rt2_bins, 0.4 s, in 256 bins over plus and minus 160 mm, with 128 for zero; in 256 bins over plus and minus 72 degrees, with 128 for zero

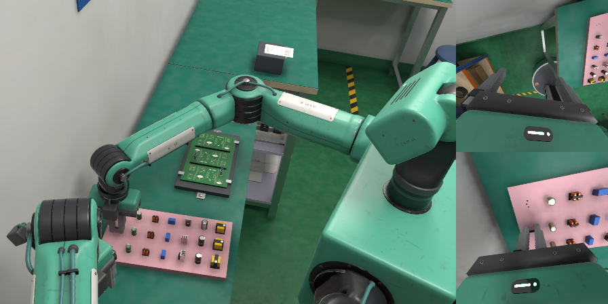R 614 103 31, 0 0 -100, -91 -41 0, 12. L 439 376 223, 0 0 -100, 0 -100 0, 110. Camera 109 632 915, 31 -69 -65, -86 -49 11

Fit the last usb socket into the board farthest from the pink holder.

0 128 124 161 128 128 130 255 128 128 128 128 128 128 0
